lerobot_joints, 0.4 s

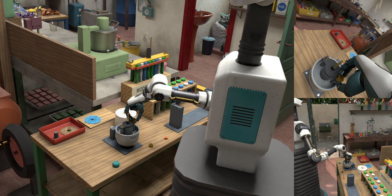R joints -8 46 113 33 -62 21, 426 -407 143, 1 0 -100, 100 -4 1, 19, tips 15 29 124, 24 63 125, 7 63 125, -10 40 66, -21 39 59. Torso joints 447. Base. Camera 47 845 881, 22 -87 -43, -96 -27 6
{"j1.pos": -8.4, "j2.pos": 45.5, "j3.pos": 112.5, "j4.pos": 32.6, "j5.pos": -61.7, "j6.pos": 20.7, "grip.pos": 19, "thumb_x.pos": 15.0, "thumb_y.pos": 29.4, "thumb_z.pos": 123.9, "index_x.pos": 24.0, "index_y.pos": 63.3, "index_z.pos": 125.5, "middle_x.pos": 6.7, "middle_y.pos": 62.8, "middle_z.pos": 125.3, "ring_x.pos": -9.7, "ring_y.pos": 40.2, "ring_z.pos": 66.0, "little_x.pos": -21.2, "little_y.pos": 38.8, "little_z.pos": 59.3, "t1.pos": 447.2, "forward.pos": 0.0, "left.pos": 0.0, "turn_left.pos": 0.0}

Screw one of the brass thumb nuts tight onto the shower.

{"j1.pos": -7.7, "j2.pos": 43.0, "j3.pos": 112.8, "j4.pos": 27.6, "j5.pos": -64.2, "j6.pos": 25.3, "grip.pos": 1, "thumb_x.pos": 15.7, "thumb_y.pos": 34.2, "thumb_z.pos": 123.1, "index_x.pos": 22.9, "index_y.pos": 59.2, "index_z.pos": 124.5, "middle_x.pos": 5.7, "middle_y.pos": 58.0, "middle_z.pos": 123.9, "ring_x.pos": -9.7, "ring_y.pos": 40.2, "ring_z.pos": 65.0, "little_x.pos": -21.0, "little_y.pos": 38.9, "little_z.pos": 59.4, "t1.pos": 447.2, "forward.pos": 0.1, "left.pos": 0.1, "turn_left.pos": 0.0}
